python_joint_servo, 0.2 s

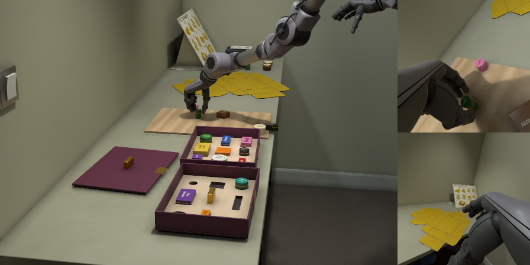R joints -18 10 137 20 -55 21, 432 -227 334, 38 42 -82, 92 -14 36, 96, tips 15 -12 123, 26 105 124, 5 106 125, -16 106 122, -40 102 103. L joints 26 8 40 -3 -31 15, 590 376 43, 0 0 -100, -97 -26 0, 32, tips 15 -23 124, 23 -71 125, 5 -70 125, -11 -40 66, -27 -37 60. Torso joints 648. Base. Camera -1093 1560 676, 77 -54 -33, -58 -82 0
right.servo_j([-0.315, 0.180, 2.390, 0.347, -0.960, 0.363])
right.gripper.move(0.096)
right.move_thumb(0.015, -0.012, 0.123)
right.move_index(0.026, 0.105, 0.124)
right.move_middle(0.005, 0.106, 0.125)
right.move_ring(-0.016, 0.106, 0.122)
right.move_little(-0.040, 0.102, 0.103)
left.servo_j([0.454, 0.133, 0.706, -0.044, -0.534, 0.270])
left.gripper.move(0.032)
left.move_thumb(0.015, -0.023, 0.124)
left.move_index(0.023, -0.071, 0.125)
left.move_middle(0.005, -0.070, 0.125)
left.move_ring(-0.011, -0.040, 0.066)
left.move_little(-0.027, -0.037, 0.060)
torso.move(0.648)
base.move(0.000, 0.000, 0.000)

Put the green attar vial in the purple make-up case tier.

left.servo_j([0.462, 0.132, 0.678, -0.048, -0.514, 0.273])
left.gripper.move(0.016)
left.move_thumb(0.015, -0.034, 0.124)
left.move_index(0.022, -0.061, 0.125)
left.move_middle(0.005, -0.065, 0.125)
left.move_ring(-0.012, -0.040, 0.065)
left.move_little(-0.027, -0.037, 0.059)
